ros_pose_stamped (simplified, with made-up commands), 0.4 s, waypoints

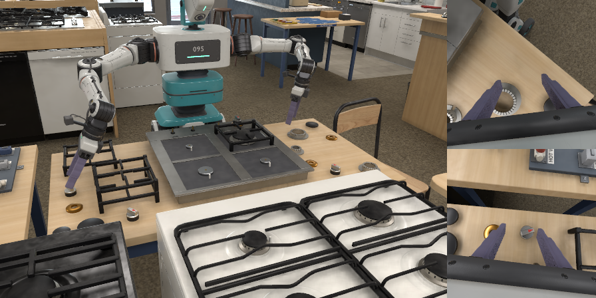R 566 -563 870, -1 -50 -87, -100 4 -1, 71. L 278 414 857, -12 -13 -99, -74 67 0, 90. Base. Camera 1755 -459 1529, -84 30 -45, 33 94 2
right_pose: {position: {x: 0.5656, y: -0.5632, z: 0.8703}, orientation: {x: 0.670, y: -0.696, z: 0.182, w: 0.185}}
right_gripper: {position: 0.0710}
left_pose: {position: {x: 0.2777, y: 0.4140, z: 0.8571}, orientation: {x: 0.405, y: -0.910, z: 0.035, w: 0.079}}
left_gripper: {position: 0.0897}
base: {forward: 0.0000, left: 0.0000, turn_left: 0.000}

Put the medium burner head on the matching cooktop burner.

right_pose: {position: {x: 0.5663, y: -0.5632, z: 0.8695}, orientation: {x: 0.670, y: -0.696, z: 0.181, w: 0.186}}
left_pose: {position: {x: 0.2786, y: 0.4142, z: 0.8571}, orientation: {x: 0.405, y: -0.910, z: 0.035, w: 0.080}}
base: {forward: 0.0751, left: 0.0000, turn_left: 0.000}
